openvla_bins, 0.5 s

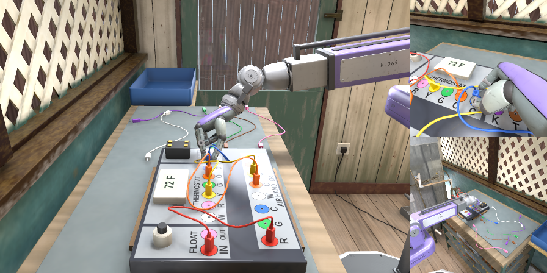R 14 48 842, 3 98 -20, -100 4 3, 0, tips 15 40 123, 16 64 122, 7 33 72, -8 29 65, -17 31 58. Base. Camera 467, 0 -92 -40

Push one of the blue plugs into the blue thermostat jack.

128 130 127 197 128 128 0 127 129 127 128 128 128 128 128 128 128 128 128 128 128 128 128 128 128
